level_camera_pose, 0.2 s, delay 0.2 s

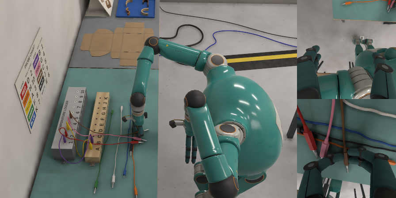R -47 1447 1281, 1 100 0, -28 0 96, 8, tips 0 -14 129, 12 10 130, -12 11 131. L 162 1099 913, 0 100 0, 4 -1 100, 126, tips 0 75 145, 12 -74 147, -12 -74 147. Base. Camera 1449, 0 69 73, 100 0 0
R488862570501600500472500596008t500500500i500500500m500500500 L540775478500600500504499600126t500500500i500500500m500500500 B500500500

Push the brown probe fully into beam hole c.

R488857570500600499470500595000t500503499i500499500m500497499
